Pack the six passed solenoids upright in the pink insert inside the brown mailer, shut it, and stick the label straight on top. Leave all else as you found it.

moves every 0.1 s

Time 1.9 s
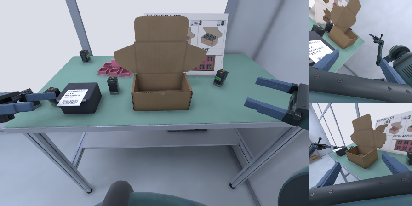C541 R562554322423507563563500577110e593606238 L425559319596507526526457414110e388592240

hold
R500498500 L500498500
R500494500e500494500 L500494500e500494500
R500488500e499488499 L500488500e500487500
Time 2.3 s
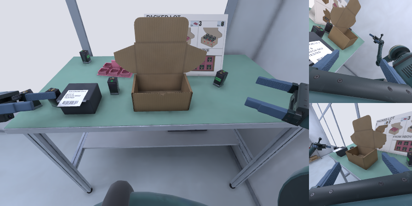C542 R562554322423507563563500577110e593607238 L425559319596507526526457414110e388592240

R500483500e499482499 L500482500e500482500
R500478500e501479501 L500478500e500479500
R500473500e504476503 L500474500e499477501
R500474500e503477503 L500474500e499477501
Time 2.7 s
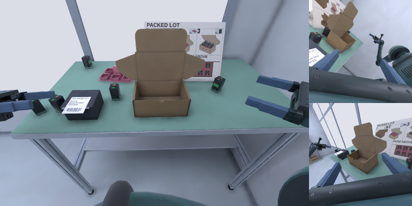C541 R562553322423507563563500577110e594606239 L425558319596507526526457414110e387591240

R500478500e501478501 L500477500e499478500
R500480500e500479500 L500480500e500479500
R500481500e499480499 L500481500e501480499
R500480500e499480499 L500480500e501480500
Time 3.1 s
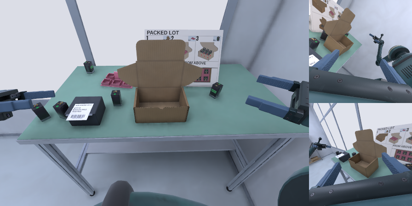C541 R562553322423507563563500577110e594606239 L425558319596507526526457414110e387591241

R500479500e500479500 L500479500e500480500
R500478500e501479500 L500479500e500479500
R500479500e500479500 L500479500e500479500
R500480500e499479500 L500479500e500479500
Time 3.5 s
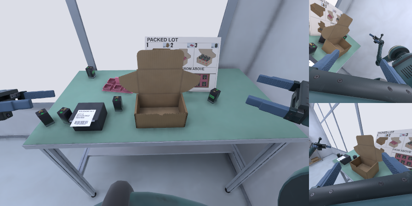C541 R562552322423507563563500577110e595607239 L425557319596507526526457414110e387592241

R500481500e499480499 L500481500e500480499
R500480500e499480500 L500481500e500480499
R500479500e500479500 L500479500e500479500
R500480500e499479500 L500479500e500479500
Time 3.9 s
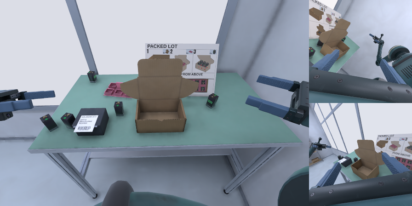C541 R562553322423507563563500577110e594607239 L425558319596507526526457414110e387592241

R500481500e499480499 L500481500e500480500
R500484500e497481498 L500484500e501481499
R500489500e496485497 L500489500e502486498
R500495500
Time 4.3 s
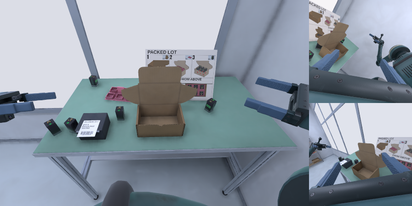C541 R562554322423507563563500577110e593607238 L425560319596507526526457414110e388592240

hold
hold
hold
hold
hold
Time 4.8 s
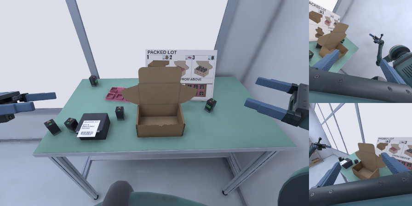C541 R562554322423507563563500577110e593606238 L425559319596507526526457414110e388592240

B504503493
B511509481
B519515466
B527521453
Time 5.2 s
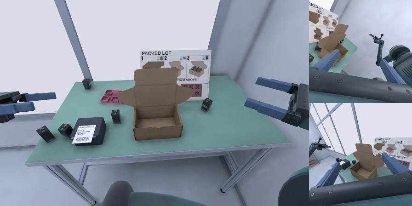C541 R562554322423507563563500577110e594606239 L425559319596507526526457414110e389592237

B534525442
B539528434
B541530429
B542531427
